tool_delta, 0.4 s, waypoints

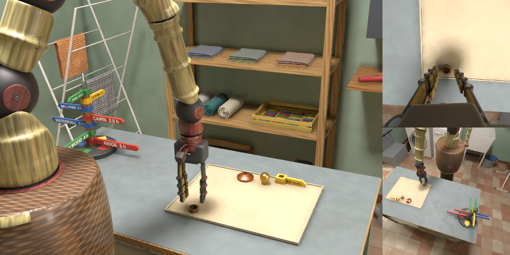R -23 734 1201, 0 100 0, 94 0 -35, 46. Base. Camera 1619, -2 39 92, 100 4 0

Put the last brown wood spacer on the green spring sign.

R501500531500500500500 B500500500
